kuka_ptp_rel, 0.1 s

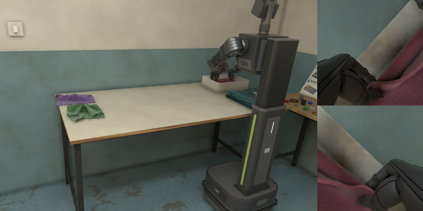R joints 24 33 -22 84 24 -53 19, 614 -293 66, 15 0 -99, 99 0 15, 6, tips 16 23 105, 19 40 105, 6 42 107, -11 39 103, -23 40 92. L joints 56 -9 -77 51 11 -57 64, 613 -123 64, 15 0 -99, -98 15 -14, 5, tips 16 -23 105, 19 -41 105, 2 -40 106, -11 -39 102, -23 -39 92. Torso joints 769. Base. Camera -1194 1364 658, 83 -43 -36, -44 -90 6

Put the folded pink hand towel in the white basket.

R: PTP_REL {A1 0.09, A2 -0.07, A3 -0.04, A4 -0.18, A5 -0.01, A6 0.08, A7 -0.05}
R: GRIP(0.0)
L: PTP_REL {A1 0.16, A2 0.01, A3 -0.43, A4 -0.08, A5 0.28, A6 0.11, A7 0.25}
L: GRIP(0.3)
